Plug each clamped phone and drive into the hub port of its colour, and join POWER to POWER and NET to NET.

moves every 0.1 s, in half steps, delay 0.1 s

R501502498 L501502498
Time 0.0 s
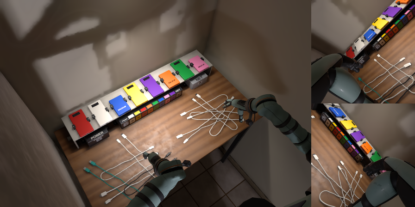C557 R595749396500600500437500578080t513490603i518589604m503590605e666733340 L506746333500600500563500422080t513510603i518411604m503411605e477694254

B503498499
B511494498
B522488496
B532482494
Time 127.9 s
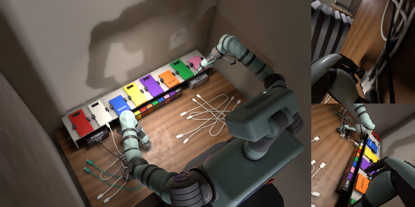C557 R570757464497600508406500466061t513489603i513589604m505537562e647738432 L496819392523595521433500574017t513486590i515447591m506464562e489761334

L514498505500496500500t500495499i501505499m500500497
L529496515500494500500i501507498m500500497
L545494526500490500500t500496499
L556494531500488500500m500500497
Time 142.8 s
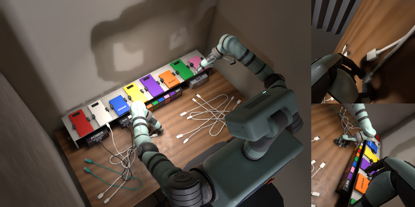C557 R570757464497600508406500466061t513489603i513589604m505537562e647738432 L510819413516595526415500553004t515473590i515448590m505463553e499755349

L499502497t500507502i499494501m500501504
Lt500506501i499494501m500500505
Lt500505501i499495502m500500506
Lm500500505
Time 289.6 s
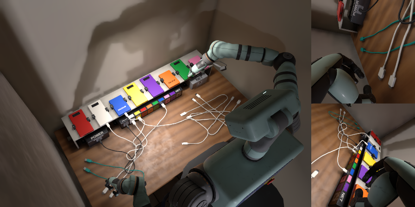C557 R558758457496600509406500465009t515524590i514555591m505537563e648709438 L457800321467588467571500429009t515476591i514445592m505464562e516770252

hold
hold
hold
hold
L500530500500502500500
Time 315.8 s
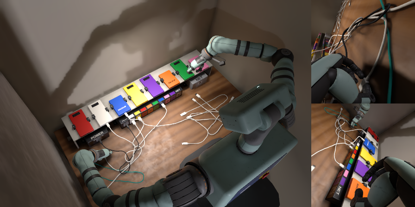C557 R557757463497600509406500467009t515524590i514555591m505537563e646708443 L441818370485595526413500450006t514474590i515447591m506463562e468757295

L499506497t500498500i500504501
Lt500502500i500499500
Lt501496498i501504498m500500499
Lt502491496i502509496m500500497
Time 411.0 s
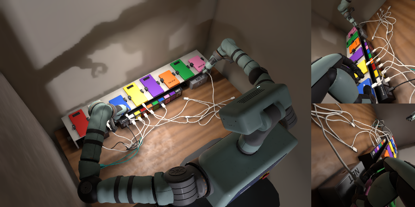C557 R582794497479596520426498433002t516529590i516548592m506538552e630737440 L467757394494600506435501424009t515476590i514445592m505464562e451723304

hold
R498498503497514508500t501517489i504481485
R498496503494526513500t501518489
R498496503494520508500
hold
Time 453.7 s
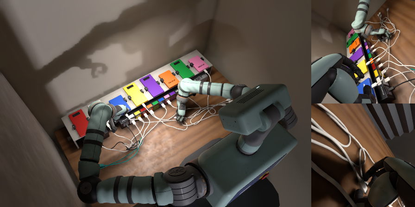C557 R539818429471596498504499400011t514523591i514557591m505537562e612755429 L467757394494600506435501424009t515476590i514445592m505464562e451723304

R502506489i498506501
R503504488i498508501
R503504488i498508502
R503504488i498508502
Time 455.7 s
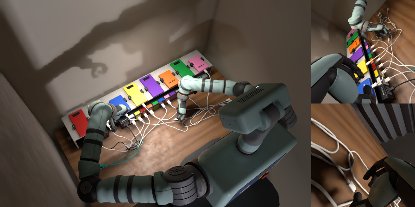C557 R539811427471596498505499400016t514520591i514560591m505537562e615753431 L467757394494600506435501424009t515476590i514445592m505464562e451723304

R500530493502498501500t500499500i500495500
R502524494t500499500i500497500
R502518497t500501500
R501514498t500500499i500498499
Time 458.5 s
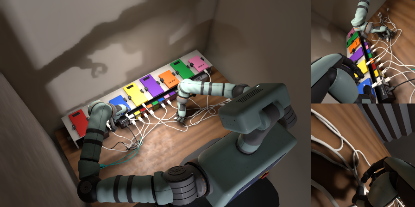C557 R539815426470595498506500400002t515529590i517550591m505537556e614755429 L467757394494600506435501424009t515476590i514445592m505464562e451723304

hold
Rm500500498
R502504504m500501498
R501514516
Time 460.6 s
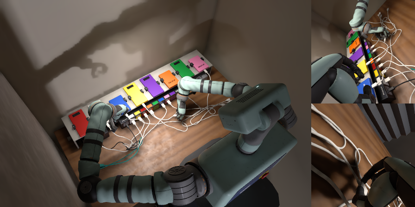C557 R539814429470595498506500400002t515528590i515550591m506538553e613754430 L467757394494600506435501424009t515476590i514445592m505464562e451723304

R503464507500522500500
R505450518500540500500
R506446531499552502500t500507497i501493497
R505454542499558502500t501509496i502492496
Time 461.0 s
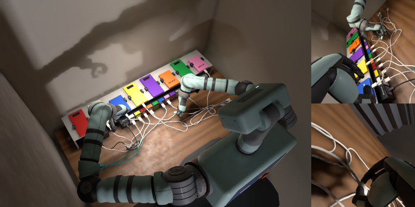C557 R539806432471596504488500401002t515528590i515550591m506538553e620752432 L467758394494600506435501424009t515476590i514445592m505464562e451723304

R508464549499562502500t501510495i502491495
R508468552501564503500t500507497i501493497
R505472549502562501500t500506497i500494497
R496482548500554500500
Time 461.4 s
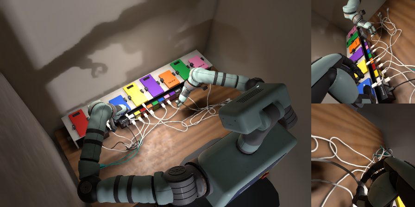C557 R541797443475595517444500417002t514529590i516550592m506538553e631749434 L467757394494600506435501424009t515476590i514445592m505464562e451723303

R492492543499546502500
R491498530502532501500t501507497i501493496
R493502517502516501500t501508496i502491495
R497504505502506501500t501506497i501494497
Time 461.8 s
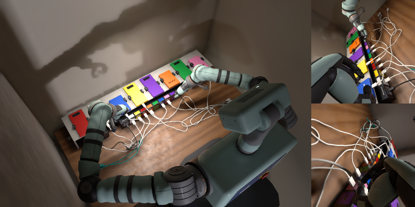C557 R539794452482595525419500442002t514529590i515550592m506538553e633747435 L467757394494600506435501424009t515476590i514445592m505464562e451723304

hold
hold
hold
hold
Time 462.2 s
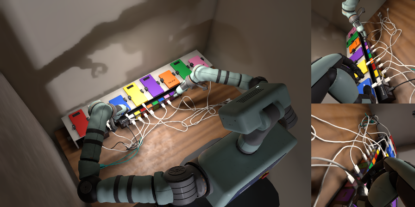C557 R539795453482595526417500444002t514529590i515550592m506538553e633748434 L467757394494600506435501424009t515476590i514445592m505464562e451723304

R502500501
R504498515496498499500
R507498529489498498500
R505498532489498498500
R503500531492498497500
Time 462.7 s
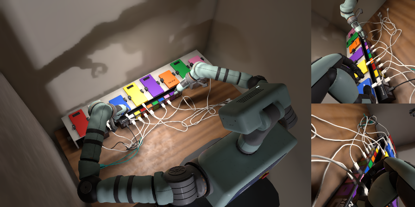C557 R540794457483596521418498443002t514529590i515550592m506538553e631747435 L467757394494600506435501424009t515476590i514445592m505464562e451723304

R500500522494498498500
R498502511496498499500
R498500503
hold
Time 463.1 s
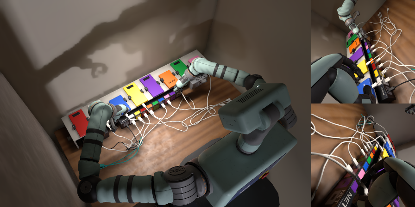C557 R539794462484597516419496442002t514529590i515550592m506538553e627745436 L467757394494600506435501424009t515476590i514445592m505464562e451723304

hold
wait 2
R499502502
R497502505
R497500505
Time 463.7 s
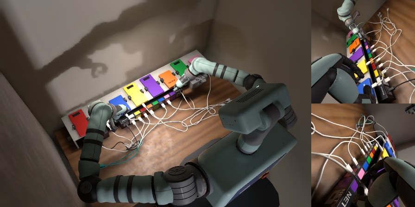C557 R539794462484597516419496442002t514529590i515550592m506538553e627745436 L467757394494600506435501424009t515476590i514445592m505464562e451723303

R498500503
R496500502
R495502504t499507497i501492496
R499502504t499508496i502491495
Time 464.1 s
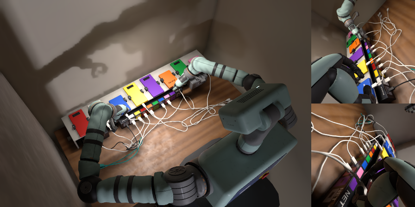C557 R538794463484597516419496442002t515529590i515550591m506538553e625745437 L467757394494600506435501424009t515476590i514445592m505464562e451723304

R501502506t499510495i502490494
R499502504t500511495i503489494
Rt500512494i502488493
R498500499t501513494
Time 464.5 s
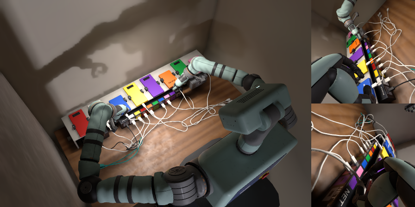C557 R538794464484597516419496442002t514529590i517549592m506538553e625745437 L467757394494600506435501424009t515476590i514445592m505464562e451723304

R499500497t501509495i495494496
Rt502505497i493497498
Rt503506497i495495497
Rt503506497i499492495
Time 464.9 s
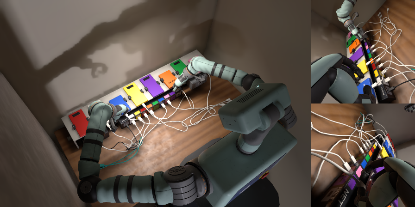C557 R538794463484597516419496442002t512530590i518550592m506538553e624745437 L467757394494600506435501424009t515476590i514445592m505464562e451723304

Rt502506498i501493496
Rt501507497i501492496
Rt501508496i502491496
R502502497t501510495i502490495
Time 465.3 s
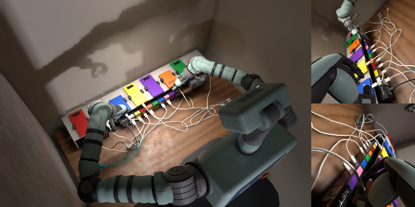C557 R538794464484597516419496442002t514529590i515550591m506538553e624745437 L467757394494600506435501424009t515476590i514445592m505464562e451723304

R505502493t500506497i501493496
R508502491510494507500i501494497
R508504491527484521500
R506504495529482522500
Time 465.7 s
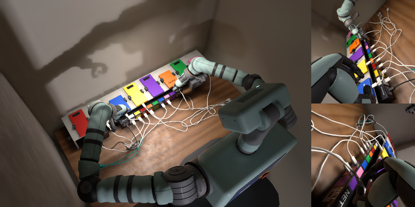C557 R538794463481596519420496440002t514528590i515549592m506538553e627746436 L467758394494600506435501424009t515476590i514445592m505464562e451723304

R504502498515490510500
hold
hold
hold
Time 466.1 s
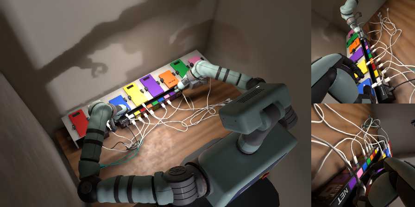C557 R539794463470591529426497433002t513529590i516549592m506538553e631749434 L467757394494600506435501424009t515476590i514445592m505464562e451723304

hold
hold
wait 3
R500500500
R497500501
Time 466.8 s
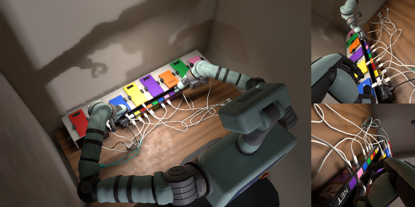C557 R538794463470591529426497433002t513529590i516549592m506538553e631749434 L467757394494600506435501424009t515476590i514445592m505464562e451723304

R496502502
R496502502
R498500503
R498500503
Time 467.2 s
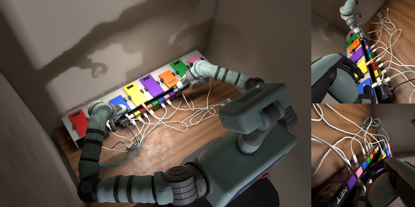C557 R537794463470591529426497433002t514529590i516549592m506538553e630749434 L467757394494600506435501424009t515476590i514445592m505464562e451723304

Rt502507498i501493496
R501502503t502508497i501491495
R501502503t501509496i501490494
Rt501511495i501489493
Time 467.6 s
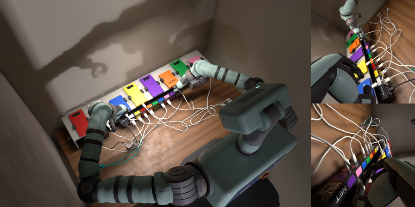C557 R537794464470591529426497433002t515529590i516549592m506538553e629749434 L467757394494600506435501424009t515476590i514445592m505464562e451723304

R499502502t501512494i502488493
Ri502487492
hold
hold
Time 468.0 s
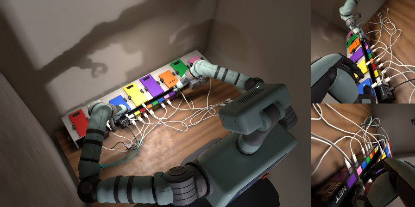C557 R537794464470591529426497433002t516529590i516549592m506538553e629749434 L467757394494600506435501424009t515476590i514445592m505464562e451723304

hold
hold
R503502495
R506502492500502500500
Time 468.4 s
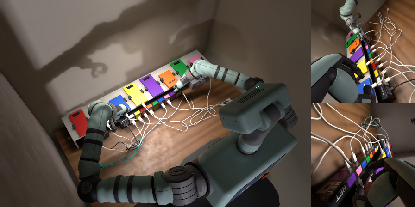C557 R537794464470591529426497433002t515529590i518549592m506538553e629749434 L467757394494600506435501424009t515476590i514445592m505464562e451723304

R507500493502508504500t501511495i499490494e520498499
R506496495504512508500t501507497i499493496
R505496496t501505498i499494497
hold
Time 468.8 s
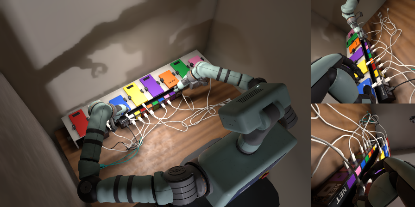C557 R538794463469589533422496438002t514529591i516549592m506538553e633749434 L467757394494600506435501424009t515476590i514445592m505464562e451723304

hold
Rt500506497
hold
hold
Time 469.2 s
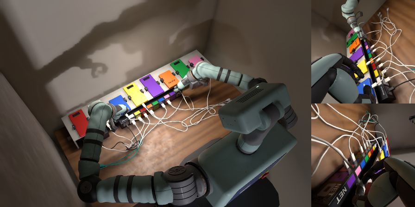C557 R538794463469589533422496438002t515528591i515549592m506538553e633749434 L467758394494600506435501424009t515476590i514445592m505464562e451723304

R498502499
R496502502
R495500504
R495500504
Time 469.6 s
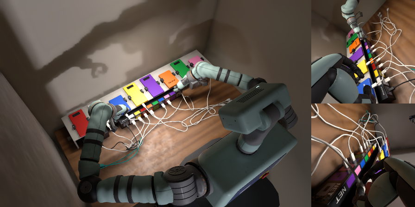C557 R538794463469589533422496438002t514528591i515549592m506538553e632749434 L467757394494600506435501424009t515476590i514445592m505464562e451723304

R498502503
R498502503t500507497i502493496
R498502503t500509496i502492495
R499502504t500510495i502491494
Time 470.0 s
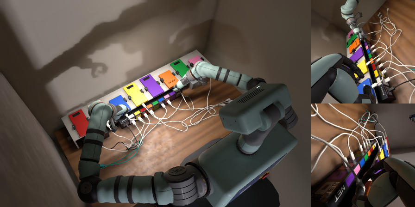C557 R537794464469589533422496438002t515528590i516549592m506538553e631749434 L467757394494600506435501424009t515476590i514445592m505464562e451723304

R498502503t500511495i501490494
Rt500513494i501489493
Ri501488493
R497502501i502488493
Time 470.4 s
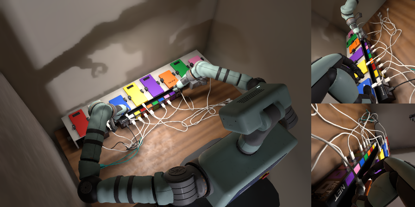C557 R537794464469589533422496438002t515528590i516549591m506538553e631749434 L467757394494600506435501424009t515476590i514445592m505464562e451723304

Rt500513493
hold
hold
hold
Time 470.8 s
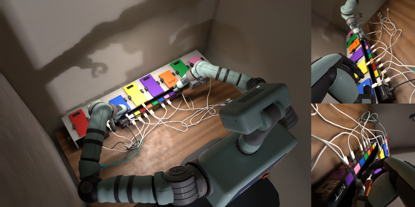C557 R537794465469589533422496438002t515528591i517549591m506538553e631749434 L467757394494600506435501424009t515476590i514445592m505464562e451723304

hold
hold
hold
R497500501499498502500
R498500503499496502500t501518490i501485490
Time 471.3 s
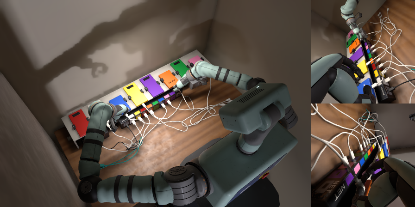C557 R537794465469589533422496437002t515528591i517549591m506538553e631749434 L467757394494600506435501424009t515476590i514445592m505464562e451723304

R497500505499494502500t502519489i502484489
R495500504498494503500
R495502504498494503500
R497502505499494502500
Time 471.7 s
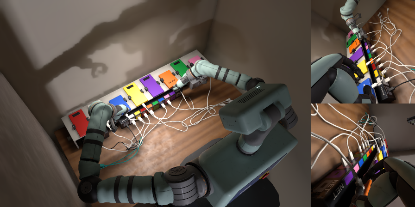C557 R537793465466589530425493434002t516528591i515549591m506538553e630749434 L467757394494600506435501424009t515476590i514445592m505464562e451723304

R497502505499494502500
R497502505499496502500
R495502507499498502500
hold
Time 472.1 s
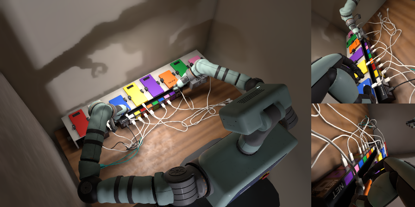C557 R536793465464589528427492432002t516528591i515549591m506538553e629749434 L467757394494600506435501424009t515476590i514445592m505464562e451723304

R494502508
hold
R495504507
hold
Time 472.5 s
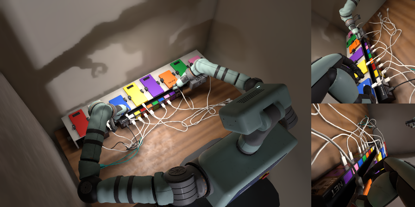C557 R536793466464589528428492432002t516528591i515549591m506538553e628749434 L467757394494600506435501424009t515476590i514445592m505464562e451723304

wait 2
R497502505t499519488i504483488
hold
R497502508
hold
R496502509
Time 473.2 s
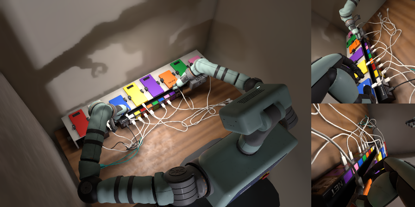C557 R536793466464589528428492432002t516528591i515549591m506538553e627749434 L467757394494600506435501424009t515476590i514445592m505464562e451723304

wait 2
R498502506t499514492i503487491
R501502503t499505498i501495498
R502502501t500499500i500501500
R502502497499500497500t500498500
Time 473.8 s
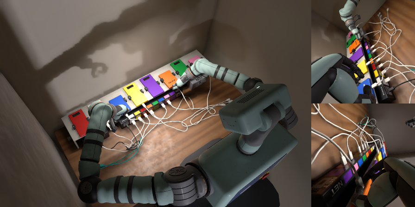C557 R536793466464589528427492432002t516528591i515549591m506538553e628749434 L467757394494600506435501424009t515476590i514445592m505464562e451723304

R505502489499508487500t500497500i500502500
R510502482497516479500t500497500i500502500
R513502477492520480500
R512504479489518485500
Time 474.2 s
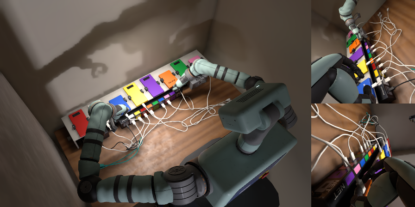C557 R537794465474592529423498436006t516526591i515551591m506538553e629747435 L467758394494600506435501424009t515476590i514445592m505464562e451723304

R506504487491512492500i500501500m500500502
R502502497497504498500t499501500m500499504
Rm500500505
Rm500500505
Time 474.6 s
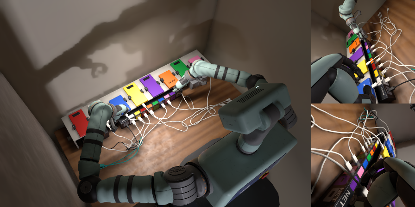C557 R539794462483595526417500444007t516525591i515552592m505537554e630745436 L467757394494600506435501424009t515476590i514445592m505464562e451723304

Rt499502500i500497500m500500506
Rt499504500i500495500
Rt499504500
Rt500504500i501495500
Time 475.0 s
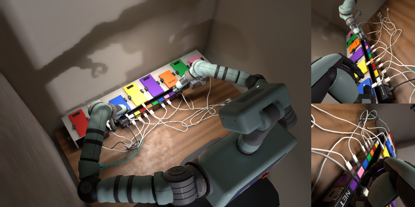C557 R539794462483595526417500444004t515527591i515550592m506537561e630745436 L467757394494600506435501424009t515476590i514445592m505464562e451723304

Rt500503500i501495500
Rt500503500i501495500
Rt500503500i499500500
Rt500503498i500496498
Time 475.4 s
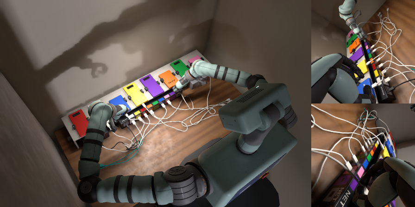C557 R539794462483595526417500444000t515530591i516546592m506537562e630745436 L467757394494600506435501424009t515476590i514445592m505464562e451723303

Rt501511494i502489493m500500498
Rt502516489i504483488m500500497
R500500500t502517488i504483487
R499500502t501514492i503486491m500500497
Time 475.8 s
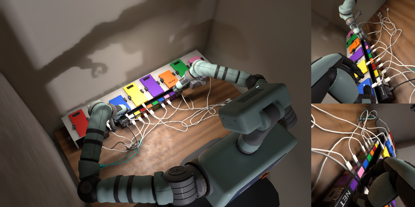C557 R539794462483595526417500444000t515532590i516544592m506537560e630745436 L467757394494600506435501424009t515476590i514445592m505464562e451723303

R498500506t501510494i502489493
R497500508t501512493i503488492m500500497
R494500508t501514492i503486490
R493500510t501516491i503485489m500500497
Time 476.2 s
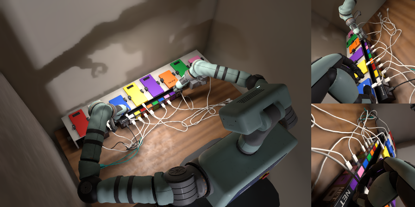C557 R539794462483595525417500444000t515532590i516544592m506537557e629745436 L467757394494600506435501424009t515476590i514445592m505464562e451723304

R493500514t502517489i504483487
R493500517i504483488m500500498
R492500519m500501498
hold
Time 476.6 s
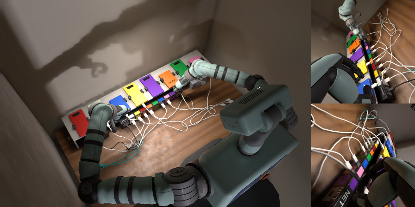C557 R538794462483595525417500443000t516532590i516544591m506537554e628746436 L467757393493600506435501424009t515476590i514445592m505464562e451723304

hold
R492500516t502518488i504482486
R491500513t502519488
R489498512t502520487i504482485
R488498514
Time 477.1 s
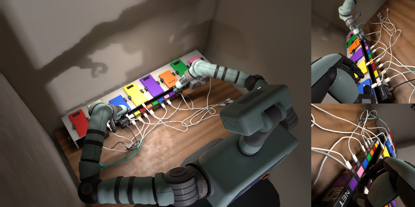C557 R538794462483595526417500443000t516532590i516544591m506538553e628746436 L467757393493600506435501424009t515476590i514445592m505464562e451723304

R489500517
R489500519
R488500521
R486500520
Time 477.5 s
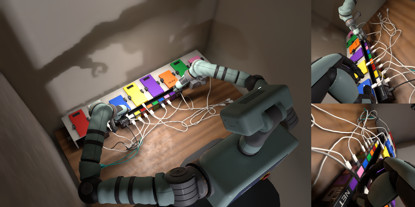C557 R538794462483595525418500443000t516532590i516544591m506538553e628746436 L468757393493600507435501424009t515476590i514445592m505464562e451723304

R485500521
hold
hold
R490498515t502519488
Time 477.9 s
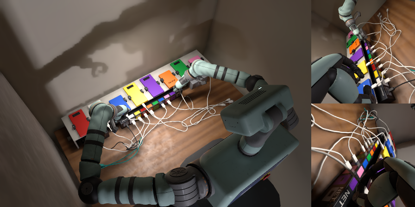C557 R538794462483595525418500443000t516532589i516544591m506538553e627746436 L468757393493600507435501424009t515476590i514445592m505464562e451723304

R494498508t501514492i502488491m500499502
R498500503t499502498i500501498m500498506
R501498498t499493501i499510500m500500507
R501496498t498491502i498512501m500501506
